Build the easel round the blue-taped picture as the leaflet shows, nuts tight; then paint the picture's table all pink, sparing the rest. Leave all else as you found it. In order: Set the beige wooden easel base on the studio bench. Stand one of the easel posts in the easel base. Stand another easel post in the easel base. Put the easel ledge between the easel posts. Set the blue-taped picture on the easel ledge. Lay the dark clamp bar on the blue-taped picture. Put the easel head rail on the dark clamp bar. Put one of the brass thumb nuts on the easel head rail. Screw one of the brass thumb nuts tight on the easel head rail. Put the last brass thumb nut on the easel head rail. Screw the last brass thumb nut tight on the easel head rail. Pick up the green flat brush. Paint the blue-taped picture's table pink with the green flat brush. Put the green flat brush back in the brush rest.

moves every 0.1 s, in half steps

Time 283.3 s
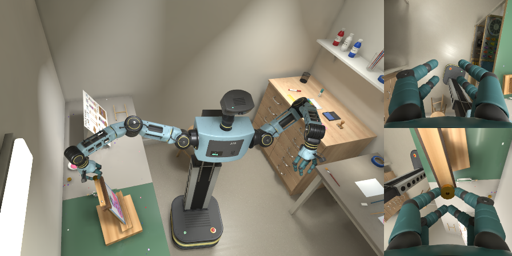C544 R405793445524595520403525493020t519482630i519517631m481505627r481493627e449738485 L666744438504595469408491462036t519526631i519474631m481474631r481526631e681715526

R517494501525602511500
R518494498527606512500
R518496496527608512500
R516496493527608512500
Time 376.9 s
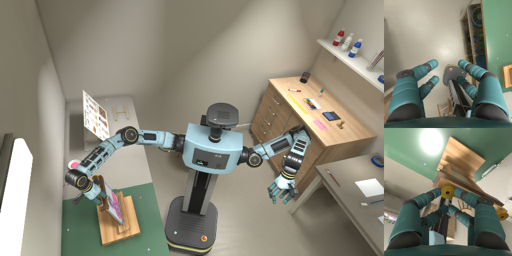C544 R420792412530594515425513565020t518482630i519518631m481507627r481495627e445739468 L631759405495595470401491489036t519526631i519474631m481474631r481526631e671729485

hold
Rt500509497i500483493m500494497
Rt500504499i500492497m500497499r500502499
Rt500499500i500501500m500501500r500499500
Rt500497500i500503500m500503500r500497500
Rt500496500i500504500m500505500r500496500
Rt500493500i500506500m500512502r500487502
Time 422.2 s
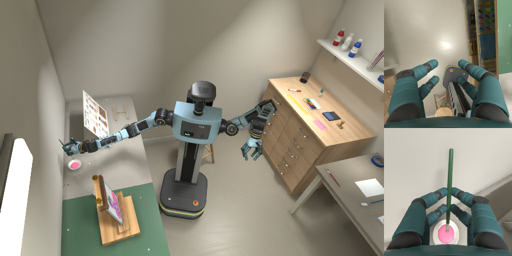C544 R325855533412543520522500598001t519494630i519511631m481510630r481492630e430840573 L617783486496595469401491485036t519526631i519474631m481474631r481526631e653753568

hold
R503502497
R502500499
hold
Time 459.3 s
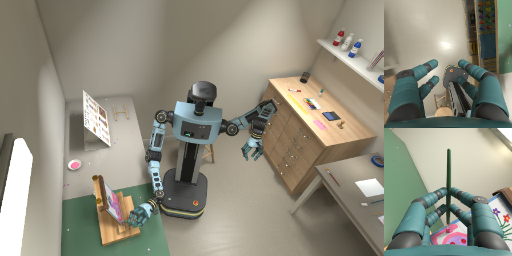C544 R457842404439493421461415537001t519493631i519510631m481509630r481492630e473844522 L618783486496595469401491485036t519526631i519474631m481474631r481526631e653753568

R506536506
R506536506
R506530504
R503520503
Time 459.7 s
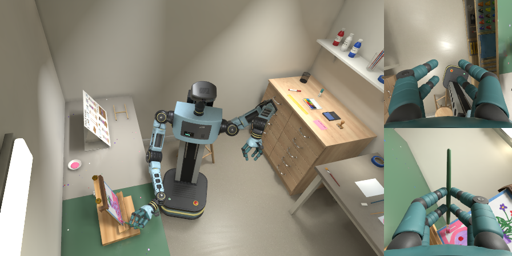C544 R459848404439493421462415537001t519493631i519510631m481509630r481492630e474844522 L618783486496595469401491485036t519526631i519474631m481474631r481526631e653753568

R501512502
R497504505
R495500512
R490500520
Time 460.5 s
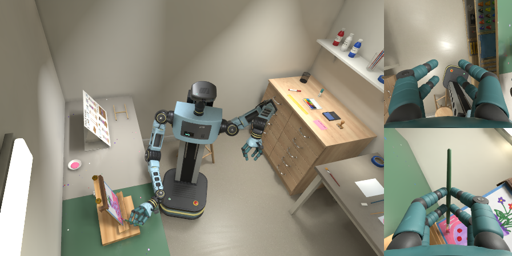C544 R457849409440494421461416537001t519493631i519510631m481509630r481492630e472848527 L618783486496595469401491485036t519526631i519474631m481474631r481526631e653753568

Rt501526483i499462471m499462471r499537470
hold
hold
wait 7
R511496507
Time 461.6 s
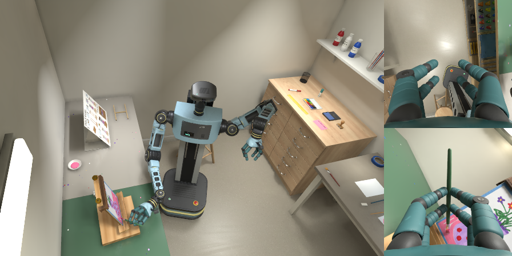C544 R457849409439493421461415537001t520493631i519510631m481509630r481492630e472848527 L618783486496595469401491485036t519526631i519474631m481474631r481526631e653753568

R523490513498498501500
R542482524497500499500e506510513
R548474539497502497500
R520464569496508489500
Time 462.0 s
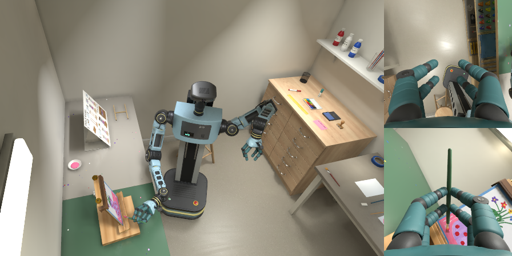C544 R463847413439493421461416537001t520493631i519510631m481509630r481492630e473850529 L618783486496595470401491485036t519526631i519474631m481474631r481526631e653753568

R479456597494514481500
R441458616491520473500
R421464618488526470500
R411474615488530468500
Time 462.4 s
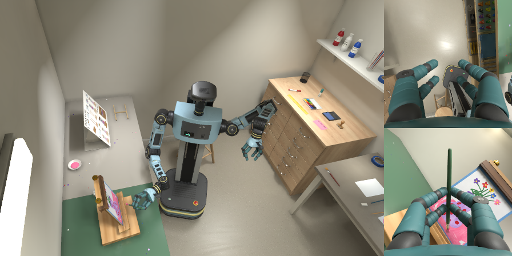C544 R456840431431500427453424545001t520493631i519510631m481509630r481492630e470857542 L618783486496595470401491485036t519526631i519474631m481474631r481526631e653753568

R406480611486532469500
R401486608486532469500e484514556
R396492606484534470500e485510551
R392498602484536470500e488508548
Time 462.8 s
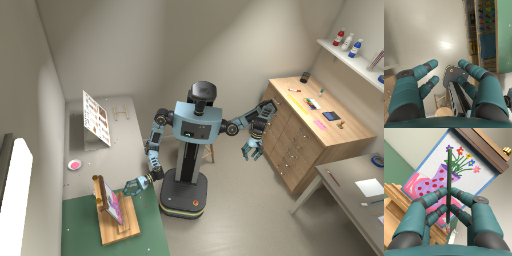C544 R439837450420509440449438559001t520493631i519510631m481509630r481492630e467860553 L618783486496595470401491485036t519526631i519474631m481474631r481526631e653753568

R390502601482536470500e495508542
R389504597482536472500e496506539
R388508595483536474500e496504533
R385510592481538475500e496502527
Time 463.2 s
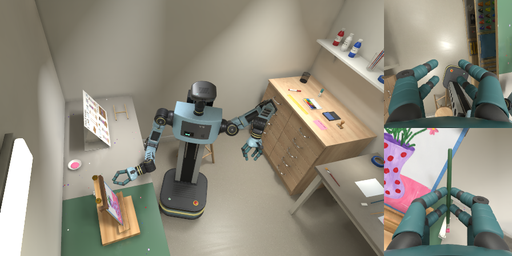C544 R420838468412518456453454575001t520493631i519510631m481509630r481492630e466861561 L618783486496595469401491485036t519526631i519474631m481474631r481526631e653753568

R385512592480538477500t499526484e497502522
R382514591481538479500e495500516
R382516589481538481500e492498509
R381520587481538481500e489496504
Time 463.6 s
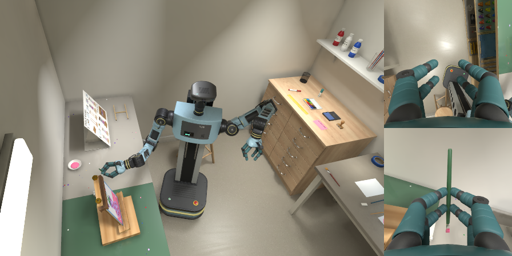C544 R399841484407527474466469589001t519493631i519510631m481509630r481492630e465861565 L617783486496595469401491485036t519526631i519474631m481474631r481526631e653753568

R380522585482538483500e486496496
R380522583482538485500e480494492
R380522583483538487500e477492487
R379524581481536487500e472488484
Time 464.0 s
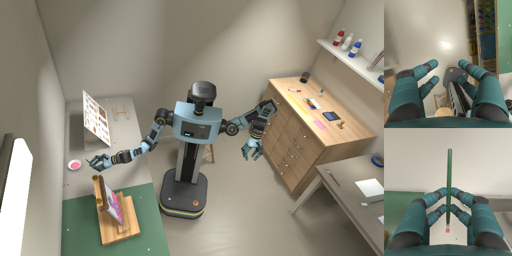C544 R378845498406534491485482597001t519493631i519510631m481509630r481492630e461860564 L617783486496595469401491485036t519526631i519474631m481474631r481526631e653753568

R379526581482536489500e467486481
R379528579484536490500e460482479
R378528578485534492500e453478478
R377528576485532494500e448472477
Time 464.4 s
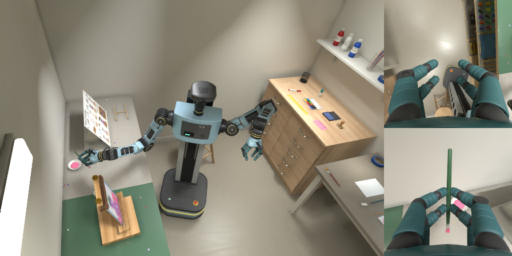C544 R356850512409540508505492600001t519493631i519510631m481509630r481492630e454857560 L617783486496595469401491485036t519526631i519474631m481474631r481526631e653753568

R377528576486528496500e443466481
R377530576491522497500e440462490
R381530573493512498500e439458499
R402524559496506499500e447464505
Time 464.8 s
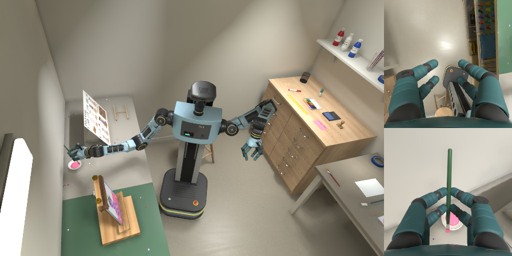C544 R334856525411542518519498598001t519493631i519510631m481509630r481492630e444851558 L617783486496595469401491485036t519526631i519474631m481474631r481526631e653753568

R426518545
R461510528
hold
hold
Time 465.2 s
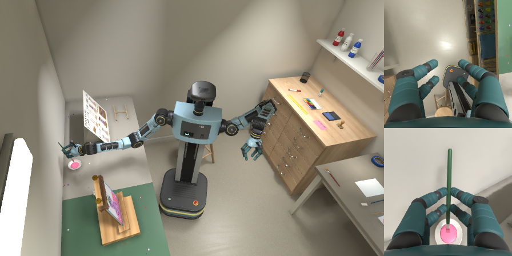C544 R324858531411543519520499598001t519493631i519510631m481509630r481492630e438847559 L617783486496595469401491485036t519526631i519474631m481474631r481526631e653753568

R501498502
hold
R501502502
R506516500
R513532500502500499500
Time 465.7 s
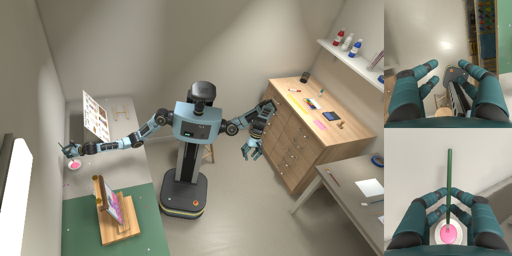C544 R324859531411543519520499598001t519493631i519510631m481509630r481492630e439847559 L617783486496595469401491485036t519526631i519474631m481474631r481526631e653753568

R515544499
R515546501502500499500
R511542501
R507532502
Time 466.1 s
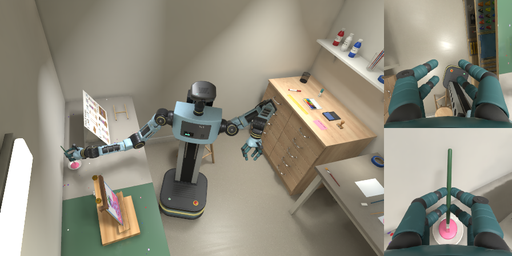C544 R327867531412543519520497598001t519493631i519510631m481509630r481492630e441849559 L617783486496595469401491485036t519526631i519474631m481474631r481526631e653753568

R499518511
R493506517
R487500517
R480500509
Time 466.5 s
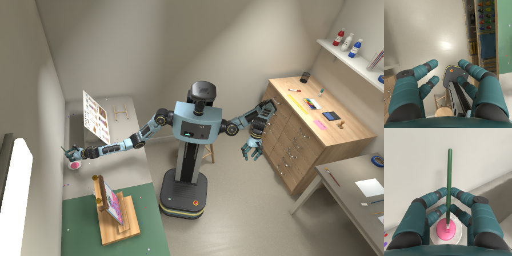C544 R326870533412543519520497598001t519493631i519510631m481509630r481492630e441849559 L617783486496595469401491485036t519526631i519474631m481474631r481526631e653753568

R480500496
R487500485
R500498479
R508496480
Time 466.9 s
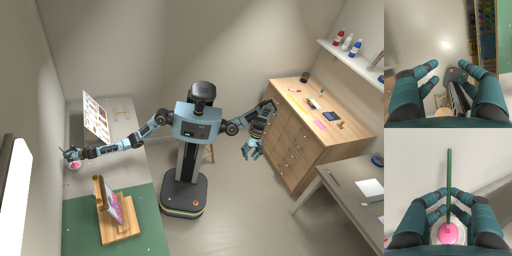C544 R323870531412543519520497598001t519493631i519510631m481510630r481492630e438846557 L617783486496595469401491485036t519526631i519474631m481474631r481526631e653753568

R511488488
R508474498
R504450507
R512430511500498500500e501502516
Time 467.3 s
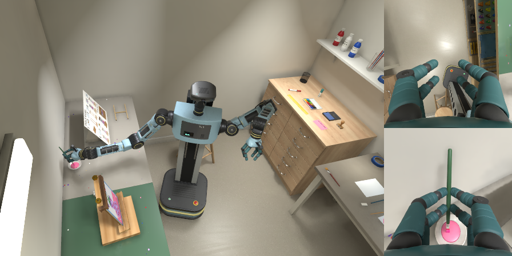C544 R324866529412543519520497598001t519493631i519510631m481509630r481492630e439847557 L617783486496595469401491485036t519526631i519474631m481474631r481526631e653753568

R549428495503492501500e522522522
R589440469507486502500e547540527
R619456446512476505500e564550530
R631464436515470506500e567544533
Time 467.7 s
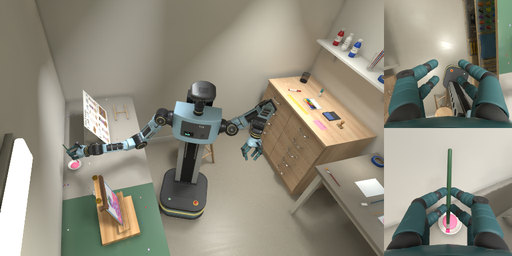C544 R337855525410542513512494599001t519493631i519510631m481509630r481492630e446853561 L617783486496595470401492485036t519526631i519474631m481474631r481526631e653753568

R631470430515468508500e564538534
R628474429516466510500e557530532
R627476425516466510500e549524528
R626474423516466511500e543518524
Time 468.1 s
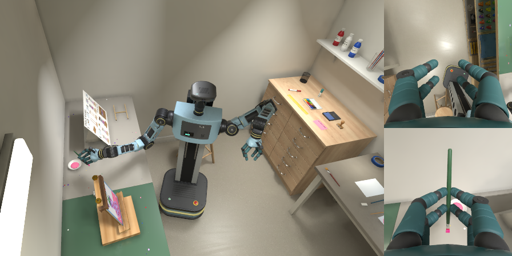C544 R360850512407536498492485598001t519493631i519510631m481509630r481492630e457859567 L617783486496595470401491485036t519526631i519474631m481474631r481526631e653753568

R626476421516466511500e536512520
R623476420517466513500e530510513
R623478418517466513500e523508507
R622478416518466515500e519506500
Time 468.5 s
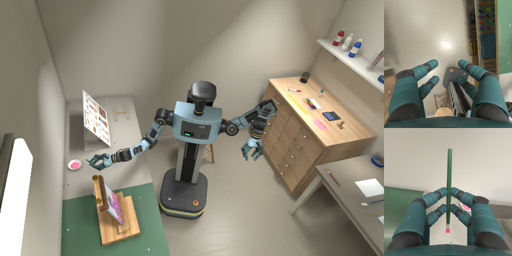C544 R382845497406530482474473593001t519493631i519510631m481509630r481492630e462861570 L617783486496595470401491485036t519526631i519474631m481474631r481526631e653753568

R621480414518466517500e515504493
R621480412516468518500e512502486
R618482411516468518500e510502478
R618482409515468520500e507500470
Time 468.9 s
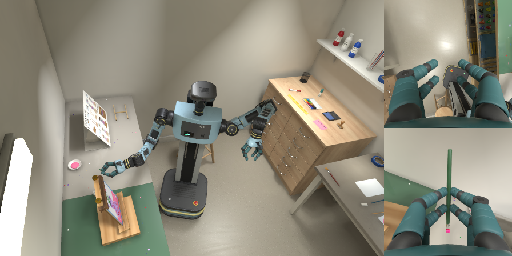C544 R404841481409523467460460582001t519493631i519510631m481509630r481492630e465861567 L617783486496595469401491485036t519526631i519474631m481474631r481526631e653753568

R617482407516468522500e507500464
R615484406516468522500e507498456
R613484402516468522500e509496449
R611486401514468525500e509494444
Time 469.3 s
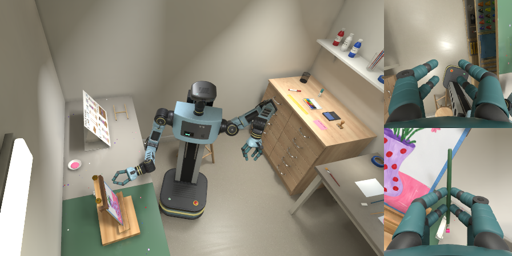C544 R424838464414515452452447570001t519493631i519510631m481509630r481492630e466861560 L617783486496595469401491485036t519526631i519474631m481474631r481526631e653753568

R610486399512468525500e512490439
R607490396513470527500
R604492393513470527500
R601492389513472527500
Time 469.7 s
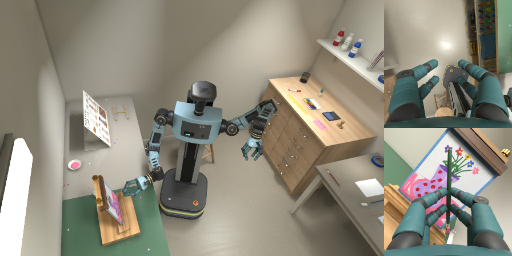C544 R443836445421507439451433556001t519493631i519510631m481509630r481492630e469859548 L618783486496595469401491485036t519526631i519474631m481474631r481526631e653753568

R598496386511472528500
R592498382510472530500
R584504376510472530500
R573506375509474529500
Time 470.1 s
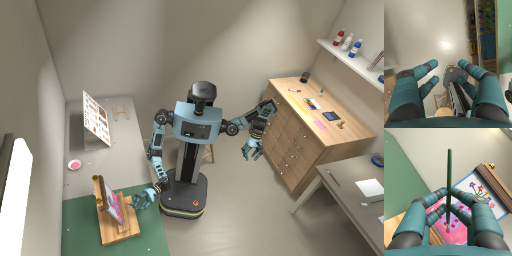C544 R460836423431498428457421544001t519493631i519510631m481509630r481492630e474853534 L618783486496595469401491485036t519526631i519474631m481474631r481526631e653753568

R556508394507478523500
R537508421505484515500
R517506456
hold
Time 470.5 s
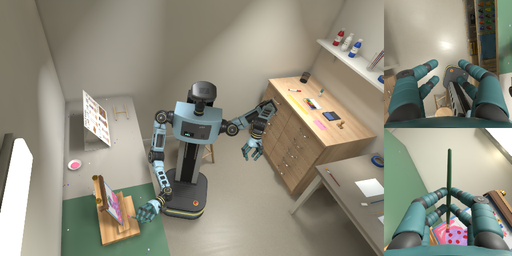C544 R468837407438493422462415538001t519493631i519510631m481509630r481492630e478846523 L618783486496595469401491485036t519526631i519474631m481474631r481526631e653753568

hold
R498500501
hold
R498500501500498500500
